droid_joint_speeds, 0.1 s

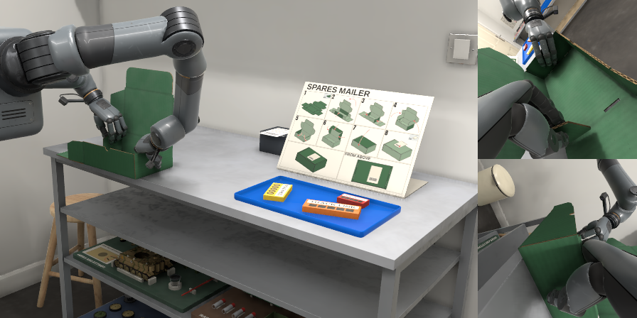R joints 94 64 -127 105 -117 -21 162, 510 -85 830, 59 24 -77, -12 97 21, 4, tips 15 35 123, 24 55 124, 6 57 124, -14 59 121. L joints 32 63 -39 115 84 -57 -47, 537 152 860, 23 0 -97, -6 100 -1, 2, tips 17 -33 123, 24 -51 124, 6 -52 125, -14 -60 121. Torso joints 621. Base. Camera -569 -1278 1307, 75 60 -28, 63 -78 2

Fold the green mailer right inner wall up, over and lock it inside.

[0.00, 0.00, 0.00, 0.00, 0.00, 0.00, 0.00, 1.00, -0.005, -0.021, 0.015, 0.000, 0.000, 0.000, 0.000, 0.009, 0.005, 0.000, 0.000, 0.000, 0.00, 0.00, 0.00, 0.00, 0.00, 0.00, 0.00, 1.00, 0.015, -0.122, -0.050, -0.006, 0.068, -0.031, 0.000, 0.041, -0.023, 0.001, 0.029, 0.001, 0.000, 0.000, 0.000, 0.00]
